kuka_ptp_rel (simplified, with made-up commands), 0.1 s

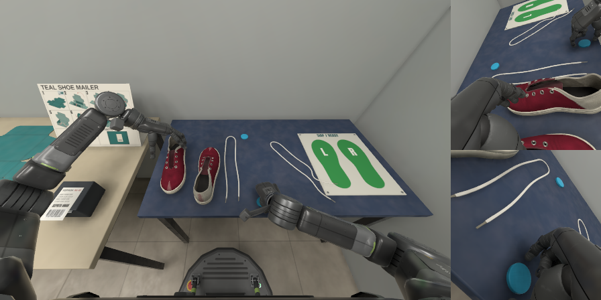R joints 26 43 -62 133 5 -89 57, 339 -147 15, 2 -14 -99, 99 17 0, 38, tips 15 10 124, 15 83 125, 7 43 74, -10 40 66, -21 39 60. L joints 58 49 -44 91 99 -83 -28, 467 213 175, -23 -11 -97, -42 91 0, 96, tips 15 12 123, 21 -106 124, 4 -106 125, -13 -107 122, -28 -104 102. Torso joints 276. Base. Head 0 46. Camera 98 1 603, 66 0 -75, 0 -100 0

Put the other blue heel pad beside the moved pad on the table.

R: GRIP(31.2)
R: SET_thumb({thumb_x 0.0, thumb_y 1.0, thumb_z 0.0})
R: SET_index({index_x 0.0, index_y -1.5, index_z 0.0})
